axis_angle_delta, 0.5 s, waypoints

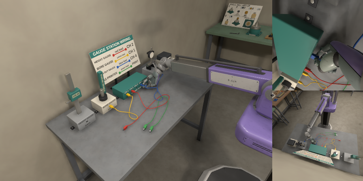R 853 1 902, 31 94 -11, 3 -13 -99, 1, tips 20 53 115, 22 72 124, 2 65 125, -8 25 75, -19 28 73. Base. Camera 63 926 1720, 56 -59 -58, -76 -65 -6

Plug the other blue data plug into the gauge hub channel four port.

position: -0.2 0.0 -0.1; rotation: 0.12 0.13 0.98 0.2; gripper: 2.5; thumb: -0.8 -1.4 0.7; index: 0.1 1.3 0.0; middle: -0.1 1.3 0.0; ring: 0.0 0.0 0.2; little: 0.3 0.1 -0.1
base: 0.0 0.0 0.0
